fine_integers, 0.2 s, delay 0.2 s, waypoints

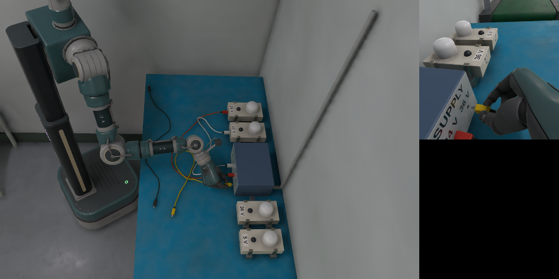R 386 -620 802, 57 -38 -73, -56 -83 -1, 0, tips 15 37 124, 16 58 125, 7 45 63, -10 43 56, -22 42 51. Base. Camera -192 -1138 2224, 37 43 -82, 83 -55 9
38585,-61982,80196,26254,-8051,10340,0,1482,3725,12402,1586,5788,12499,693,4498,6287,-1011,4338,5558,-2193,4188,5081,0,0,0

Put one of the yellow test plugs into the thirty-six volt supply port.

39379,-62508,80177,26285,-8057,10282,0,1909,6945,10807,2268,2637,10817,690,4496,6272,-1024,4367,5537,-2123,4110,5150,22,-3,7
